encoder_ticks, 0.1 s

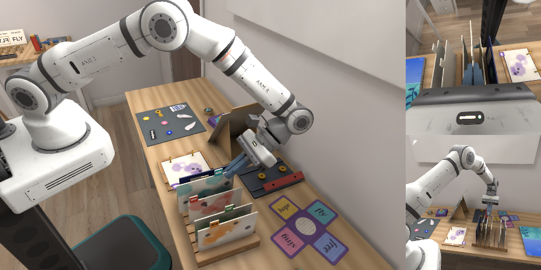R joints 50 60 72 -18 95 -20, 336 -434 175, -69 33 -64, 41 91 3, 2. Torso joints 602. Base. Camera -20 -722 669, 53 58 -62, 73 -69 -2
2614,2731,2868,1839,3127,1823,2,602,0,0,2048

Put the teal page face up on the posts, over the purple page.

2639,2636,3012,1826,3078,1827,0,602,0,0,2048
